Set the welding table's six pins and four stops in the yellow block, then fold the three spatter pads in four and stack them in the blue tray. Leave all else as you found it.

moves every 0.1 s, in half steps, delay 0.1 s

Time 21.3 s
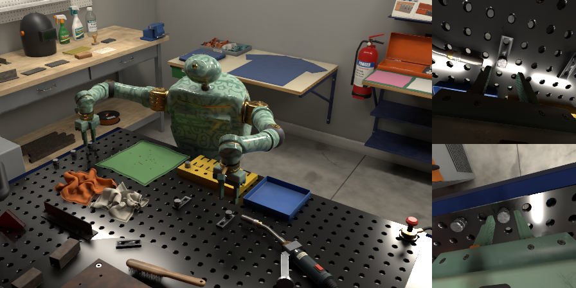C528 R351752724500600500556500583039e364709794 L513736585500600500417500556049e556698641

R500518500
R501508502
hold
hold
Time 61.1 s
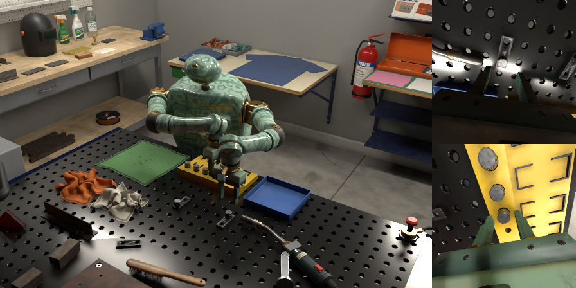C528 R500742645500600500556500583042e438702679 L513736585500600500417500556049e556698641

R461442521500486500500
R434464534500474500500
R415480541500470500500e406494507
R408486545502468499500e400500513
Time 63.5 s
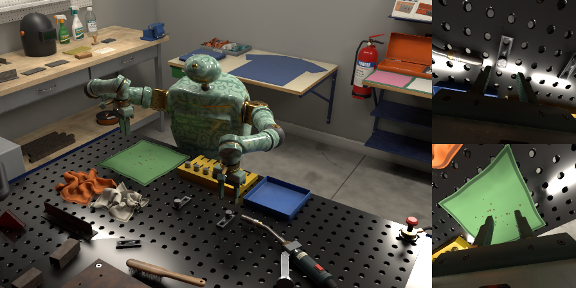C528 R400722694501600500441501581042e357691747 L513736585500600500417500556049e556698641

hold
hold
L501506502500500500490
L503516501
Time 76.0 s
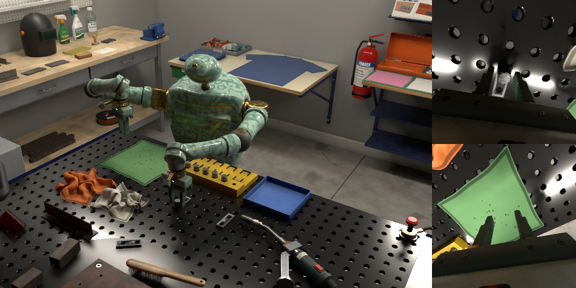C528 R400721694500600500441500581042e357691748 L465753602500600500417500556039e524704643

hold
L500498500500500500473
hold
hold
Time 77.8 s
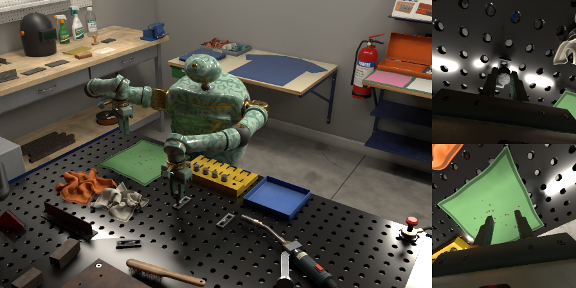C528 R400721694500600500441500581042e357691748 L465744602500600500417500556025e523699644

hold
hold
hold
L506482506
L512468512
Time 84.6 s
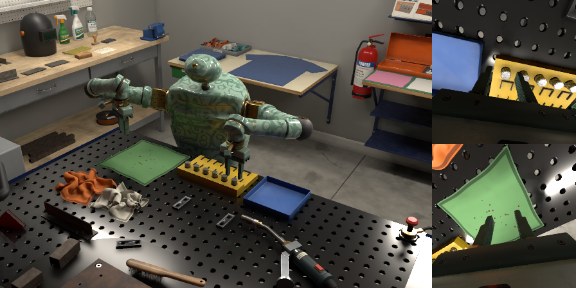C528 R400721695500600500441500581042e357691748 L519735624500600501417500556046e585694651

L484506407
L482508408
L482508408
L484508407
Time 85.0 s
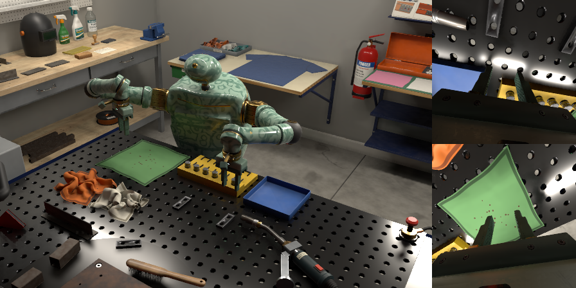C528 R400721694500600500441500581042e357691748 L515736604500600502417499556046e574695645

L483512410
L484526423496498500500
L489540439
L493540457
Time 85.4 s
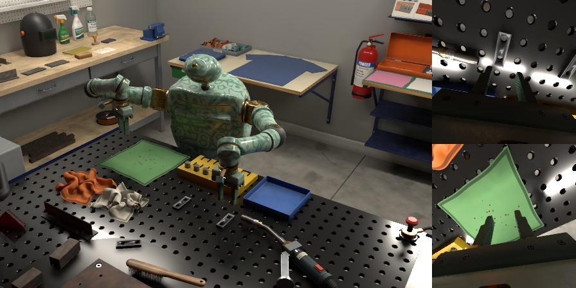C528 R400721694500600500441500581042e357691748 L512740586500600501417500556046e558698641

L495532473
L497518488
L500506496
hold
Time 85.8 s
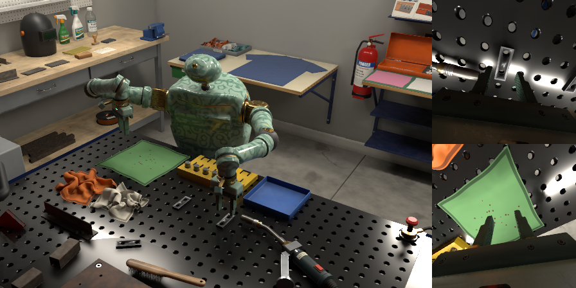C528 R400721694500600500441500581042e357691748 L511746581500600500417500556046e551702640

hold
L500506500500500500497
L502514499500500500497
L502522499
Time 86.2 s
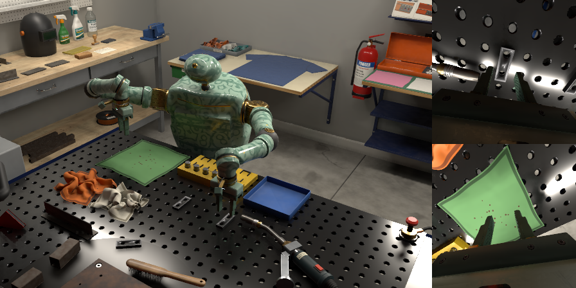C528 R400721694500600500441500581042e357691748 L511747581500600500417500556043e551702640

L503528501
L501532502
L500530500
L500526500
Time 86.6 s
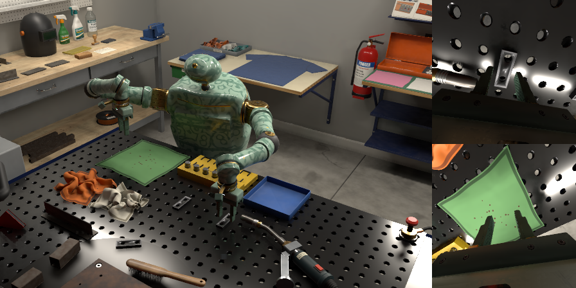C528 R400721694500600500441500581042e357691748 L511754580500600500417500556043e551705640

L501518502
L499510503
hold
hold
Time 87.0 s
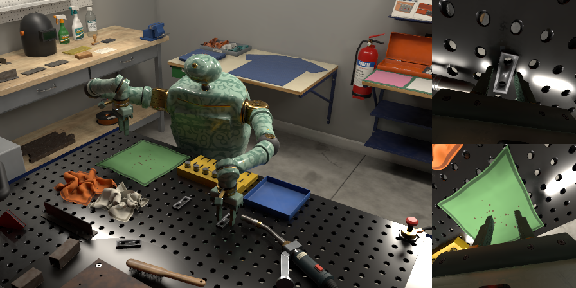C528 R400721694500600500441500581042e357691748 L511757581500600500417500556043e552708640

L501498502500500500472
hold
hold
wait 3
L500484500
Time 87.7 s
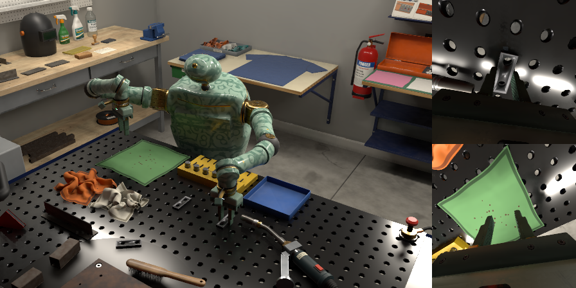C528 R400721694500600500441500581042e357691748 L511757581500600500417500556029e552708640

L501468502
L503452512
L504446526
L506450545
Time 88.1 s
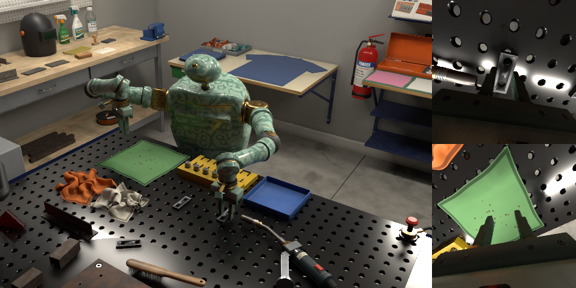C528 R400721694500600500441500581042e357691748 L511750582500600500417501556029e553705640

L508460565
L513466576
L512466579
L513468581
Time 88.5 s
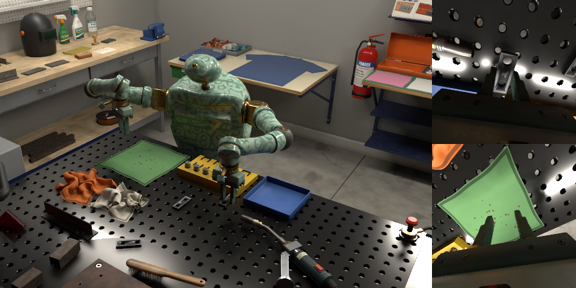C528 R400721694500600500441500581042e357691748 L513742595500600499417501556029e565701642

L515470580
L518476580
L520484581
L523492582
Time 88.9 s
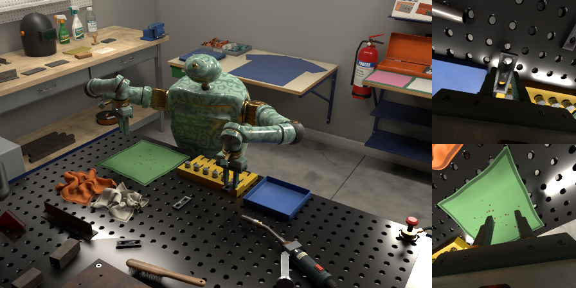C528 R400721694500600500441500581042e357691748 L516737612500600499417501556029e577696646

L525496581
L527498580
L527498580
L527498580
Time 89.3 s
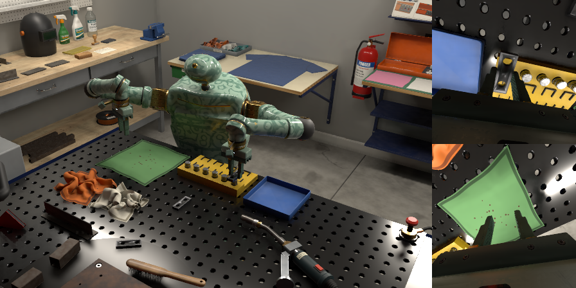C528 R400721694500600500441500581042e357691748 L522736629500600499417500556029e587694652

L528500581
L527502580
L525506576
L517526555
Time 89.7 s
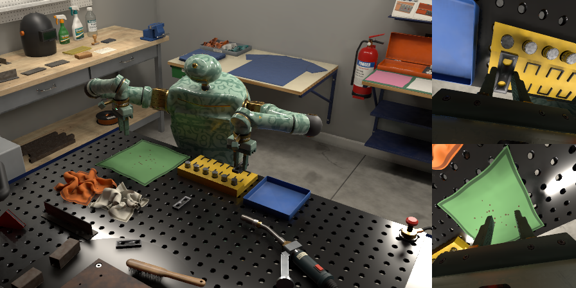C528 R400721694500600500441500581042e357691748 L527737645500600499417500556029e596694658

L510544532
L504546514
L501534506
L502518503
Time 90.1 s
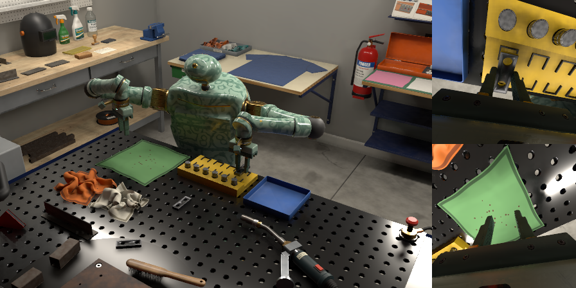C528 R400721694500600500441500581042e357691748 L529745651500600500417500556029e600697661

L501504502
hold
hold
L500500500
L497504499499500498500
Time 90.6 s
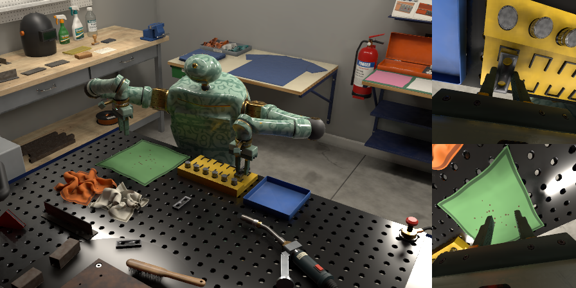C528 R400721694500600500441500581042e357691748 L529747651500600500417500556029e600699661

L497506499
L498506501
L501506502
L501504502
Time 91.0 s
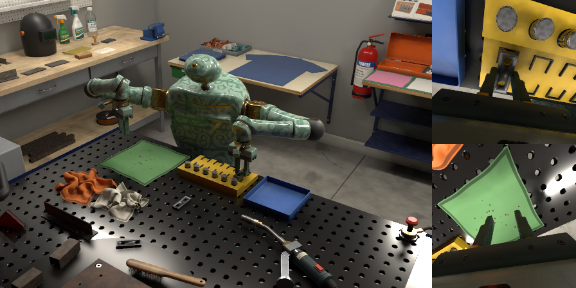C528 R400721694500600500441500581042e357691748 L528749651501600500417501556029e599699660

L500504500
L500504500
L501504502
L501504502
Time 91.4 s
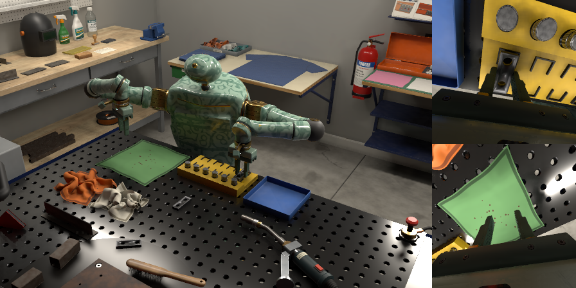C528 R400721694500600500441500581042e357691748 L528750651500600500417501556029e600700660

L501506502
L500498500500500500500
L501498502502500499500
hold
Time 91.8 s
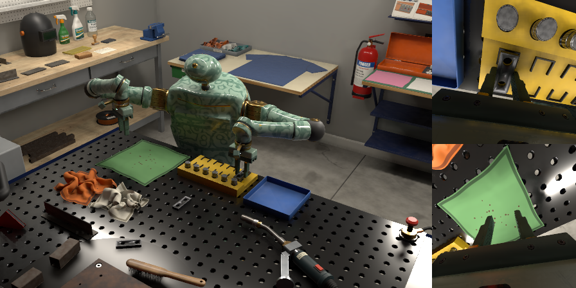C528 R400721694500600500441500581042e357691748 L528750651500600499417500556029e600700661

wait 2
L500498500
hold
L501496502
L502498503500500500500
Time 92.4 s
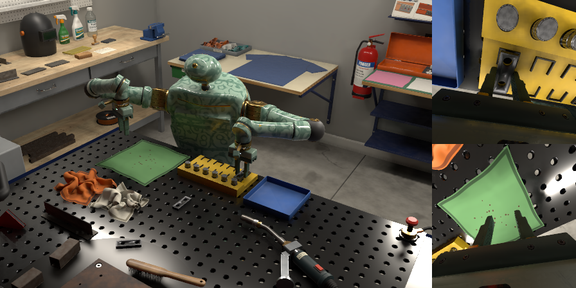C528 R400721694500600500441500581042e357691748 L529750651500600500417500556029e600700660

hold
L499500503
L498502501
hold
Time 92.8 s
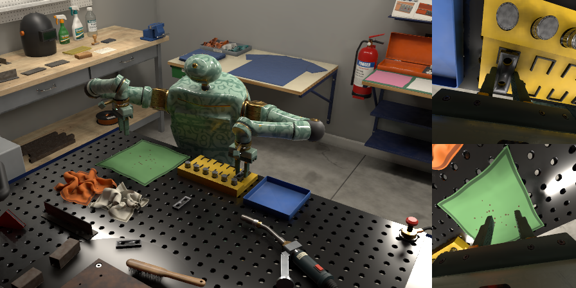C528 R400721694500600500441500581042e357691748 L529750651500600500417500556029e600700660

L501502502
L501502502
L501502502
L500502500
